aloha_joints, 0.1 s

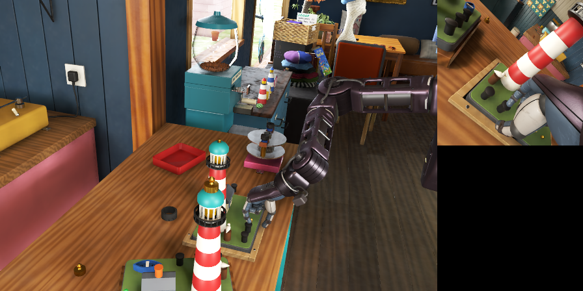R joints 80 2 -112 101 34 -74 102, 437 136 58, 4 2 -100, 96 26 5, 16, tips 13 19 105, 13 58 104, 6 37 62, -9 34 55, -18 33 50. Torso joints 738. Base. Camera 129 882 652, 45 -78 -44, -85 -52 5
[1.396, 0.035, -1.957, 1.763, 0.587, -1.285, 1.773, 0.19, 0.013, 0.019, 0.105, 0.013, 0.058, 0.104, 0.006, 0.037, 0.062, -0.009, 0.034, 0.055, -0.018, 0.033, 0.050, 0.738, 0.000, 0.000, 0.000]

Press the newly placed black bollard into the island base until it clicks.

[1.399, 0.039, -1.951, 1.760, 0.632, -1.283, 1.749, 0.21, 0.014, 0.020, 0.105, 0.012, 0.062, 0.106, 0.005, 0.037, 0.062, -0.009, 0.034, 0.055, -0.018, 0.033, 0.051, 0.737, 0.000, 0.000, 0.000]
